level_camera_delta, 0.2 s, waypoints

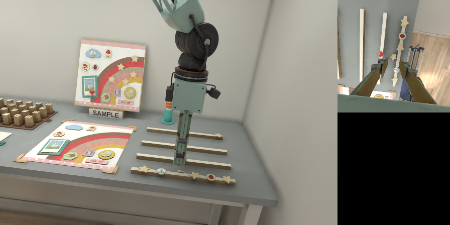R 66 386 596, -2 100 0, -8 0 -100, 44. Camera 464, 3 39 92, 100 -8 0

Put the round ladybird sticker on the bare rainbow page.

R551501485500500498500
